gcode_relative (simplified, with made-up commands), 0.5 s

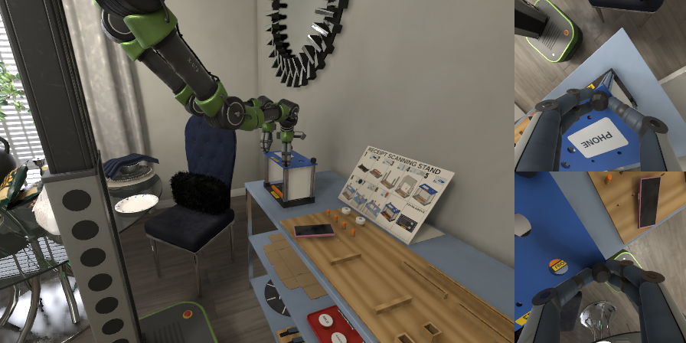R 653 7 231, -11 -16 -98, -58 -79 19, 18, tips 0 -18 145, 12 17 147, -12 17 146. L 696 252 231, -15 -11 -98, 79 59 -19, 18, tips 0 18 145, 12 -17 147, -12 -17 146. Base. Camera 21 -887 582, 45 83 -34, 88 -48 -2

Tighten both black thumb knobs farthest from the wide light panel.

T1 G91 G1 X-1.7 Y-0.7 Z3.1 A0.0 B0.1 C21.0 S26.5
T1 M100 (thumb) 0.0 -11.2 2.7
T1 M100 (index) 0.0 11.3 2.5
T1 M100 (middle) 0.0 10.0 2.2
T2 G91 G1 X-1.5 Y0.7 Z3.2 A0.0 B0.0 C21.0 S26.7
T2 M100 (thumb) 0.0 12.5 2.5
T2 M100 (index) 0.0 -12.2 2.5
T2 M100 (middle) 0.0 -10.5 2.0
